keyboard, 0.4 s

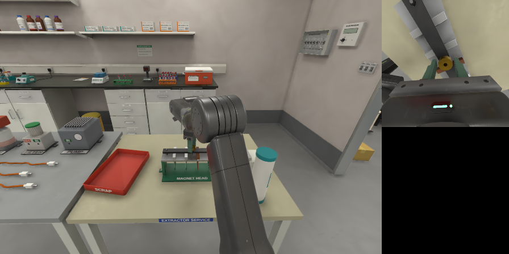R 6 471 695, 0 100 0, 35 0 94, 43. Camera 625, 0 46 89, 100 0 0

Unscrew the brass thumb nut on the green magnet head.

> e47
